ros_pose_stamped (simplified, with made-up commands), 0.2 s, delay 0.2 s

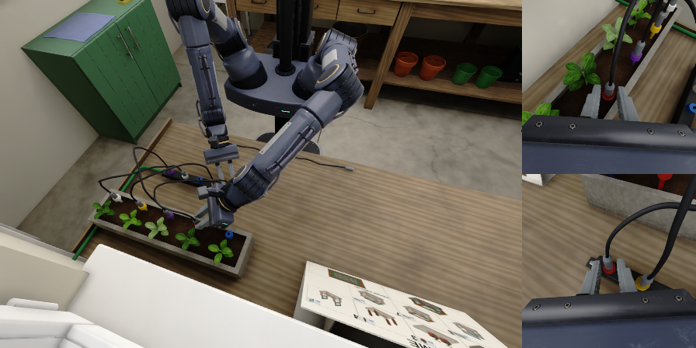R 550 -39 62, 63 38 -67, 51 -86 0, 24. L 724 -43 121, 37 -64 -67, -87 -50 0, 24. Base. Camera 913 250 776, -50 -22 -84, -32 94 -6
right_pose: {position: {x: 0.5498, y: -0.0394, z: 0.0617}, orientation: {x: -0.882, y: -0.242, z: -0.389, w: 0.109}}
right_gripper: {position: 0.0237}
left_pose: {position: {x: 0.7242, y: -0.0429, z: 0.1213}, orientation: {x: 0.792, y: -0.456, z: 0.351, w: 0.203}}
left_gripper: {position: 0.0244}
base: {forward: 0.0000, left: 0.0000, turn_left: 0.000}

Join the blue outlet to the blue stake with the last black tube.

right_pose: {position: {x: 0.5224, y: -0.0558, z: 0.0844}, orientation: {x: -0.889, y: -0.277, z: -0.353, w: 0.088}}
left_pose: {position: {x: 0.7002, y: -0.0005, z: 0.1655}, orientation: {x: 0.800, y: -0.479, z: 0.316, w: 0.176}}
base: {forward: 0.0000, left: 0.0002, turn_left: 0.000}
